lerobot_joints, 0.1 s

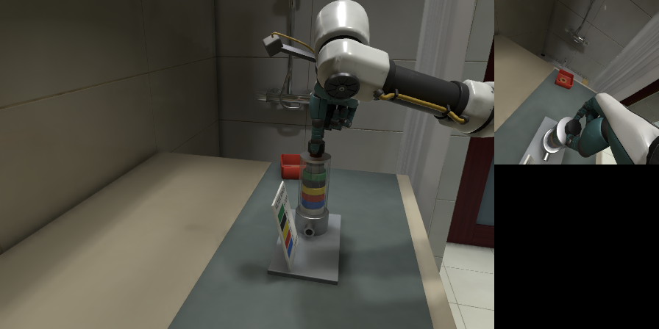R joints 51 -5 56 -43 -113 102, 576 -293 202, 11 -4 -99, -35 -94 0, 15, tips 15 26 124, 15 67 125, 6 45 63, -10 43 56, -22 42 51. Torso joints 447. Base. Camera 718 346 410, -2 -93 -37, -100 2 -1
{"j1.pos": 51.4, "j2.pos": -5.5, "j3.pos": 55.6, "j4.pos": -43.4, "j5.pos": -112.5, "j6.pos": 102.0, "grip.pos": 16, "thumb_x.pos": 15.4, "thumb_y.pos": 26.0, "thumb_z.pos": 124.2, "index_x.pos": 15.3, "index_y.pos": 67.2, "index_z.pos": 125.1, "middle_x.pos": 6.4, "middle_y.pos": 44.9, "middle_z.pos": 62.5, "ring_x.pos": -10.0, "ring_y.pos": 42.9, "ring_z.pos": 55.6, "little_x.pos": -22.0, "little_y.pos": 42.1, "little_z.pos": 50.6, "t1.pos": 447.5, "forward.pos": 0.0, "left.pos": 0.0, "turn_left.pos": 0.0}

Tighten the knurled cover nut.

{"j1.pos": 51.4, "j2.pos": -5.4, "j3.pos": 55.6, "j4.pos": -43.3, "j5.pos": -112.5, "j6.pos": 101.9, "grip.pos": 0, "thumb_x.pos": 15.4, "thumb_y.pos": 30.0, "thumb_z.pos": 123.2, "index_x.pos": 15.3, "index_y.pos": 64.2, "index_z.pos": 124.1, "middle_x.pos": 6.4, "middle_y.pos": 44.9, "middle_z.pos": 64.5, "ring_x.pos": -10.0, "ring_y.pos": 41.9, "ring_z.pos": 57.6, "little_x.pos": -21.1, "little_y.pos": 41.1, "little_z.pos": 52.5, "t1.pos": 447.5, "forward.pos": 0.0, "left.pos": 0.0, "turn_left.pos": 0.0}
